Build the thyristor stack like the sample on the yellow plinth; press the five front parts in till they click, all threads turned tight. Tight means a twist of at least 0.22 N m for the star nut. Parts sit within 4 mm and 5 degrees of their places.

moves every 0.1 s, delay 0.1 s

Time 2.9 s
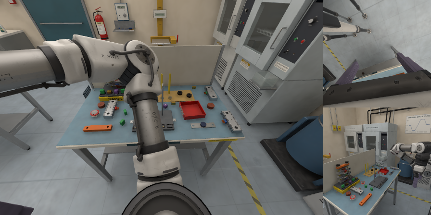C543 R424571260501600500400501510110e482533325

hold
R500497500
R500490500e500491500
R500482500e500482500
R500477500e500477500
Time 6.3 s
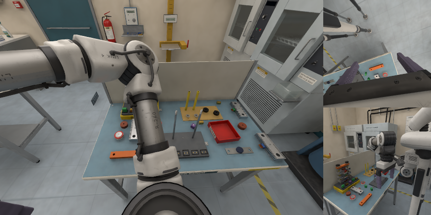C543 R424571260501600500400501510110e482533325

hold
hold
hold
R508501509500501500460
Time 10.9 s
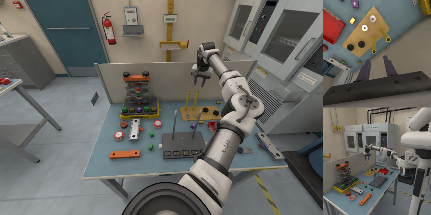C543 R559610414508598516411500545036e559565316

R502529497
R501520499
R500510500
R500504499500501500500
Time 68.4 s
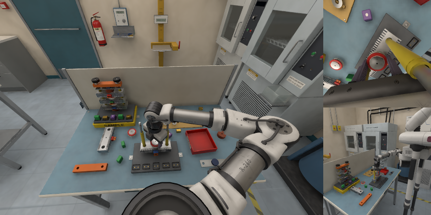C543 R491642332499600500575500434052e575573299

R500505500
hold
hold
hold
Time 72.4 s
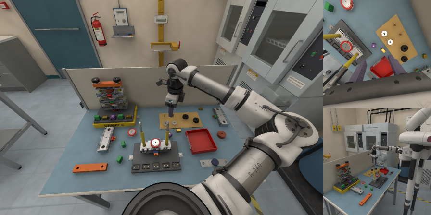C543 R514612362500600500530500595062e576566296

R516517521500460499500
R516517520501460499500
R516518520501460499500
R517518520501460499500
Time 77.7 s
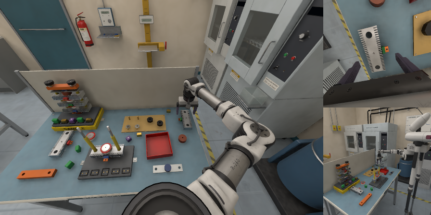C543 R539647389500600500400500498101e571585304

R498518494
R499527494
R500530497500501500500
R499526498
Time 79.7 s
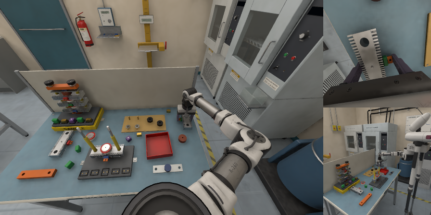C544 R538661386499600500400499499081e572592302

R496457493500514500500
R494458488500523500500e506485494
R491467484500532501500
R490475483500538501500
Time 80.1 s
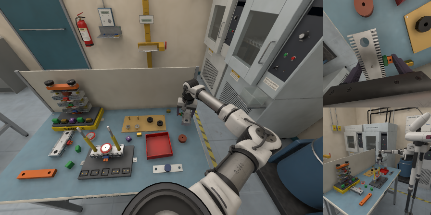C543 R536646383500600501403500525081e574586301

R490476482499539501500
R490476481499539501500
R490476482500540501500
R490477482500540501500
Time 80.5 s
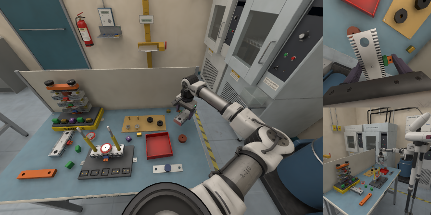C544 R532636376500600501433499574081e576582297

R490477482499540501500
R490477482499540501500e504492493
R490477481499540501500
R490476481499540501500
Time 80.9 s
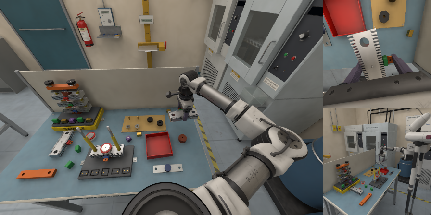C544 R527626368500600501486499599081e578577294

R490476482500540501500
R490477482500540501500
R490477482499540501500
R490477482499540501500
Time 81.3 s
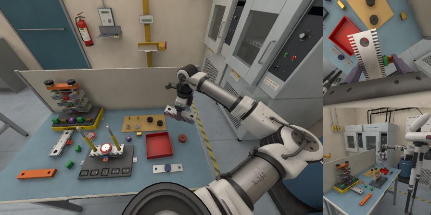C544 R523616361499600501544499590081e580571290

R490476482499540500500
R490476482499539500500e500483495
R490477482500540501500e500483493
R490477482500540501500e500479491
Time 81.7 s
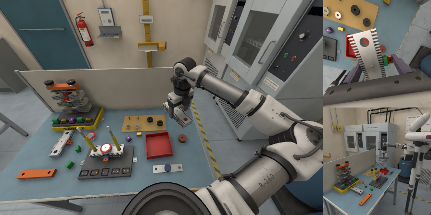C544 R519607353500600500587500550081e580564288

R490477482499540501500e498474490
R490477482499539501500e497474490
R491479483500537501500
R493482486500530500500
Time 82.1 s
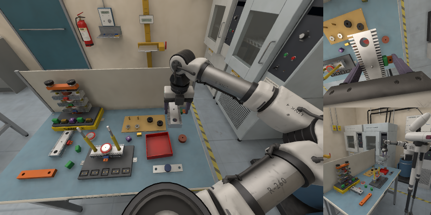C544 R515598345500600500600500494081e579554283

R494487490500521500500
R496492495500513501500
R499496498
hold
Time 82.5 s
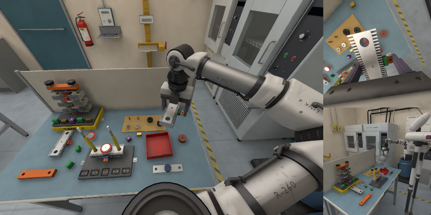C544 R513593342500600500594500466081e578547280

hold
R500498500500500500500
B500502500
B499505500
B498510500
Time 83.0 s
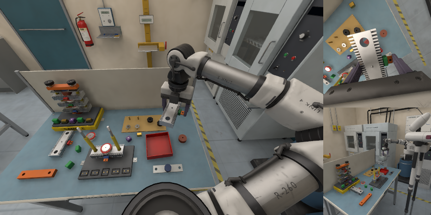C544 R513593342500600500594500466081e578547280

B497515500
B496521500
B495526500
B494530500
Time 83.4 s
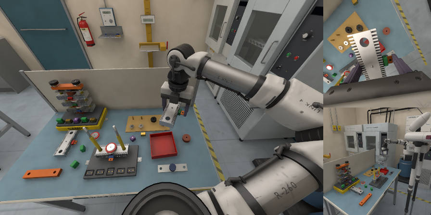C544 R513593342500600500594500466081e579547280

B493533500
B493536500
B492539500
B492541500
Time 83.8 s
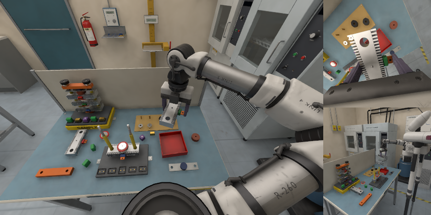C543 R513593342500600500594500466081e580547280

B492543500
B492543500
B491543500
B491542500
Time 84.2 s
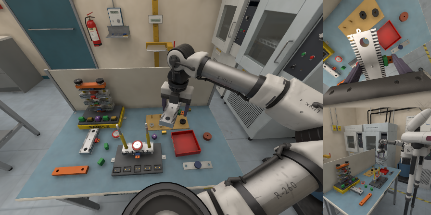C544 R513593342500600500594500466081e580547280

B492541500
B493539500
B493537500
B493534500
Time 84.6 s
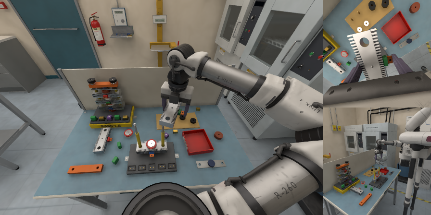C544 R513593342500600500594500466081e580547280

B494530500
B495525500
B496520499
B497515499
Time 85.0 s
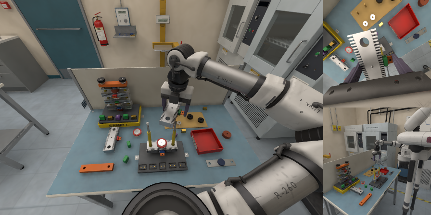C544 R513593342500600500594500466081e579547280

B498510500
B499505501
hold
hold
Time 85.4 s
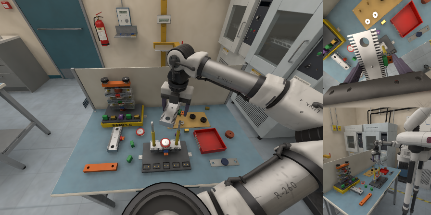C544 R513593342500600500594500466081e578547280

hold
hold
R498498497500506500500
R496498494500513500500
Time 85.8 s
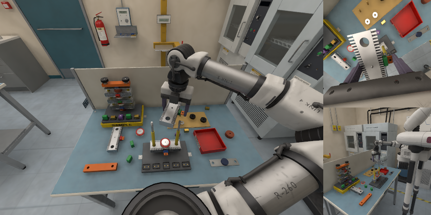C544 R513593342500600500594500465081e578547280

R494498489500521501500e499492493
R491498486500528501500e501500497
R490498484500532500500e501500498
R490498483499534500500e501502500
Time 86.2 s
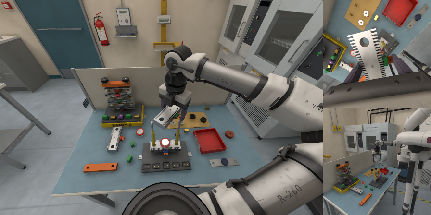C543 R510593337500600500576500435081e578545278

R490497483499535501500e500496496
R489497483500535501500e500497496
R490498484500533500500e500498498
R491498486500529500500e498493496
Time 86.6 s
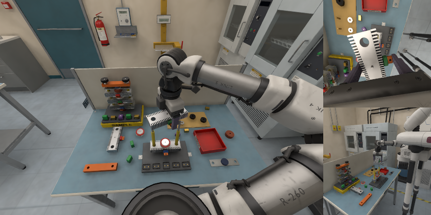C543 R505592330500600500535500406081e578544277

R494498490500521500500
R496498493500514501500
R498498496500507501500
hold
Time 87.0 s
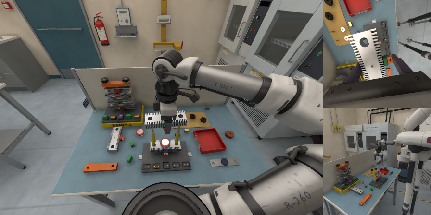C543 R503592326500600500507500400081e577541275

hold
hold
hold
R502502507500501500500
R503507513
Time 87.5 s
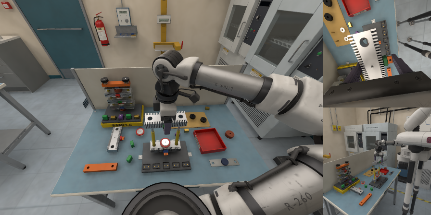C543 R503592326500600500506500400081e577540275

R502515510500501500500
R501522504
R501527501
R501528500e504513505
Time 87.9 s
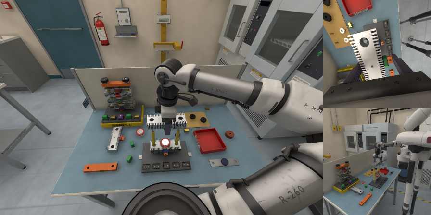C544 R504601330500600499505499400081e577542277

R500526500
R500522499
R500514499
R500507499
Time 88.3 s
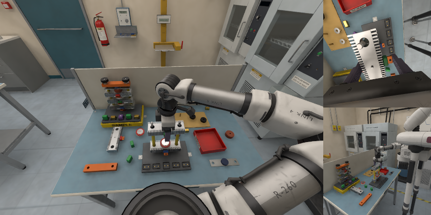C544 R504612330500600499505499400081e579547279

R500504500
R500504500
R500502500
hold
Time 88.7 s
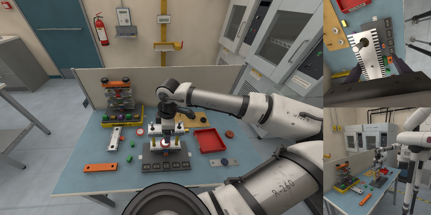C544 R504615330500600499505499400081e579548280

hold
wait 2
R500508500
R500520501
R500532501
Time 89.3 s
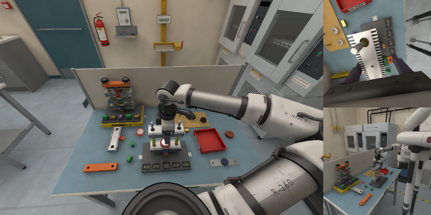C543 R504618330500600500505500400081e579549280

R500538501e503520509
R500535500e503520508
R500527500e502514506
R500516500e500506504
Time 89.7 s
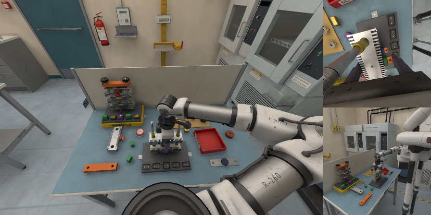C544 R504633330500600499505499400081e580556284

R500508500
R500504500
R500502500
hold
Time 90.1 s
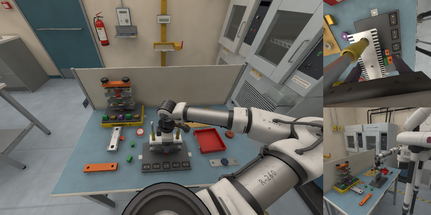C544 R504638330500600499505499400081e580558285

hold
hold
hold
hold
R500499500500500500510
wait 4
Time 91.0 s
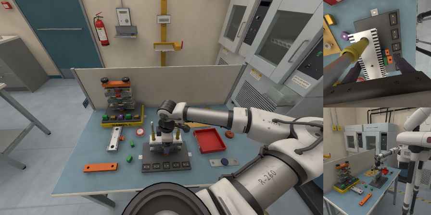C543 R504638330500600499505499400091e580559285

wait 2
R500488499
R500475499
R500459500
R499446501
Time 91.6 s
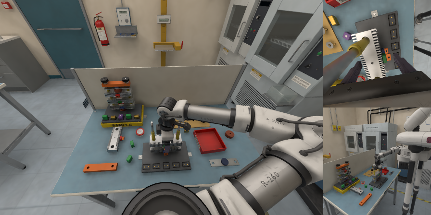C543 R504633330500600500505500400091e580556284

R497439502500498500500
R492438505500495500500e492478499
R482442513500490500500e488495522
R471450522500484500500e481501540
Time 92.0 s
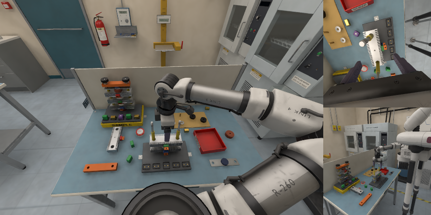C543 R503608332500600500508500400091e577546281

R464466528500479500500e473499547
R461481530500478500500e468497547
R467492525500482499500e473500538
R475499519500485500500e478502528
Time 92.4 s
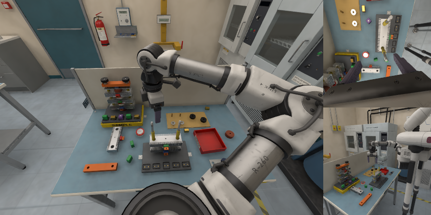C543 R489592342500600500535500406091e567545298

R474506521500484500500e479506527
R468513526501481500500
R464527529501479500500
R466540528501480500500
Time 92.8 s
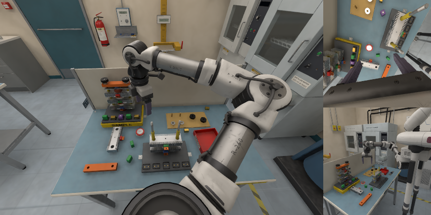C543 R477594352500600499557499418091e556547312

R475552520501485500500
R485560512501491501500
R494565506e498535511
R499565502e502536507
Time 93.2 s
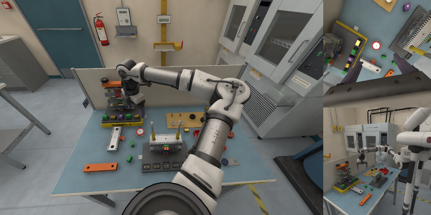C543 R466615360501600500574499433091e548558323

R500562500
R500556500
R500542500500500500500
R501528501
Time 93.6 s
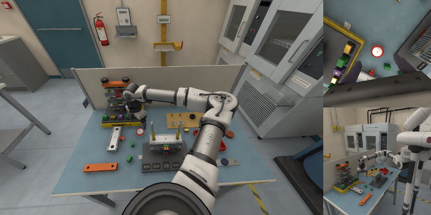C543 R465642361500600500574500433091e548571325

R501513501
R500504500
hold
hold
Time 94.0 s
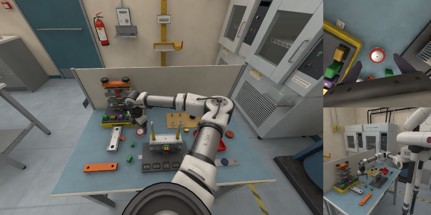C543 R465650361500600500574500433091e547575326

hold
Re499491500
Re494475501
Re490463501
Re488460500
